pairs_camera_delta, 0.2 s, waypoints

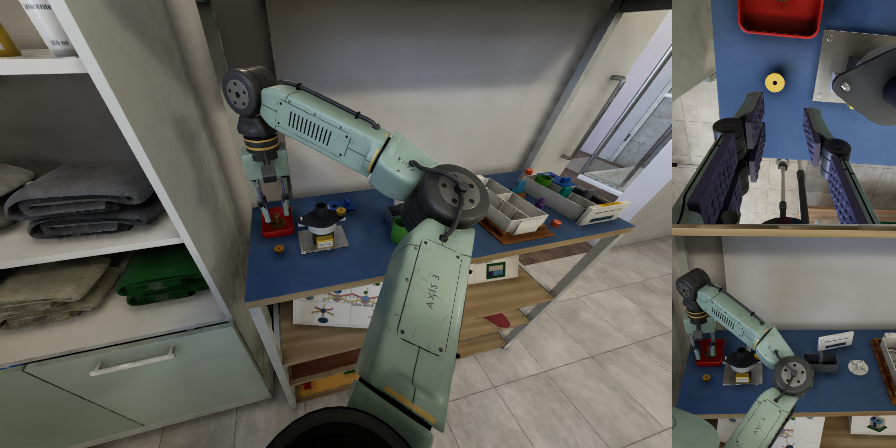R -142 -34 547, 0 78 63, 95 -19 24, 31. Camera 453, 0 -78 -63

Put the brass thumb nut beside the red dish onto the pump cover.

position x=-9 y=+32 z=+22 rotation rx=+0.0 ry=-19.2 rz=-15.4 grip=+6
